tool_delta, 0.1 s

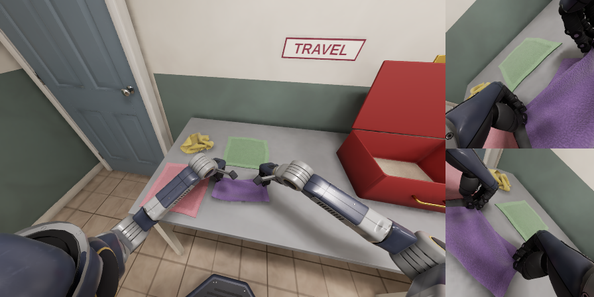R 175 550 377, 0 100 4, -19 -4 98, 0, tips 14 37 124, 22 52 126, 2 52 126, -13 47 122, -28 49 109. L -13 576 426, 1 100 3, -35 3 -94, 0, tips 16 -36 124, 21 -51 126, 3 -50 126, -12 -47 121, -28 -49 110. Base. Head 12 43. Camera 1406, 0 68 73, 100 0 0

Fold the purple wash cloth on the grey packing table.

R500502503500500500500t506536482i497477489m503489494r500500500l500501500 L500499504500500500500t504465483i498522489m501511494r500499500l500499500 B500500500
